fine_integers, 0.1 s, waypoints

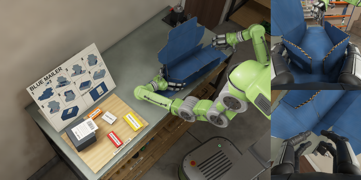R 536 -204 95, 57 47 -68, 25 68 69, 26, tips 18 -21 146, 18 21 146, -18 21 146, -18 -21 147. L 505 118 42, 8 -98 -17, -100 -7 -5, 126, tips 19 82 141, 18 -81 140, -18 -82 140, -18 87 137. Base. Camera -193 823 1338, 47 -29 -83, -53 -85 0
53556,-20430,9466,6282,24288,8919,2563,1829,-2078,14636,1842,2085,14640,-1842,2065,14602,-1842,-2119,14685,50465,11776,4184,13726,-13369,12102,12610,1920,8154,14101,1842,-8078,13996,-1842,-8217,14038,-1842,8710,13747,0,0,0

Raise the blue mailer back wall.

53620,-24068,7064,8428,24762,10229,2530,1830,-2026,14634,1842,2055,14629,-1842,2086,14609,-1842,-2193,14685,50128,11745,3487,13626,-13406,12026,12610,1866,6266,14757,1842,-5378,14796,-1842,-4867,14942,-1842,5204,14851,-11,4,-2
